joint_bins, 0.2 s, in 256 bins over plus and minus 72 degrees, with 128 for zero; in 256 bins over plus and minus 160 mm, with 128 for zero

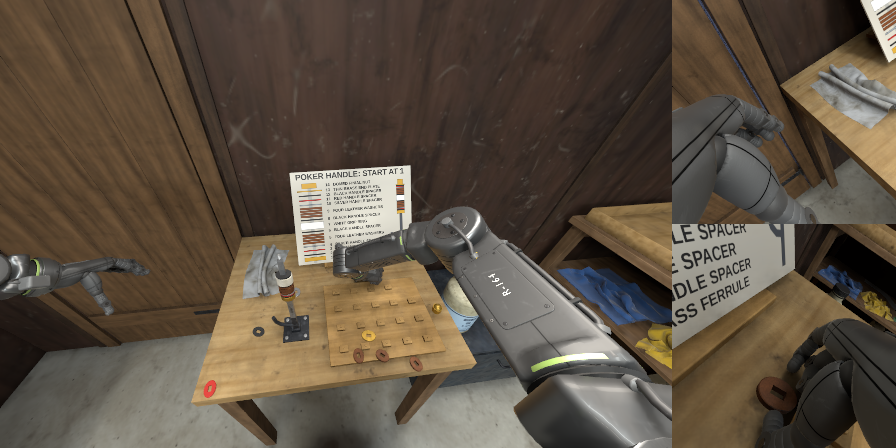R joints 86 18 -131 74 64 -76 162, 587 -220 4, 25 0 -97, 6 -100 2, 24, tips 13 14 91, 13 65 92, 6 37 63, -8 33 55, -18 32 50. L joints 110 78 -120 94 117 -44 -6, 521 371 201, -9 -33 -94, -97 26 0, 81, tips 13 10 103, 18 -89 104, 3 -90 105, -11 -90 102, -24 -88 86. Torso joints 719. Base. Camera 138 -16 621, 76 -16 -62, -21 -98 0

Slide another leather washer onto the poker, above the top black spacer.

127 127 128 127 128 129 128 77 128 128 128 128 128 128 128 128 128 128 128 128 128 128 128 128 128 128 128 128 128 128 255 128 128 128 128 128 128 128 128 128 128 128 128 128 128 128 128 128 128 128
